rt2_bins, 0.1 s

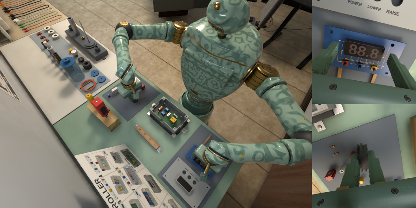R 530 -179 977, 0 -1 -100, 100 -9 0, 15. L 514 284 905, 0 1 -100, 0 -100 -1, 86. Base. Camera 739 197 1616, -36 -35 -86, -70 72 0

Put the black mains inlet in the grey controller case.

0 120 150 128 128 128 99 255 128 128 128 128 128 128 56 128 128 128
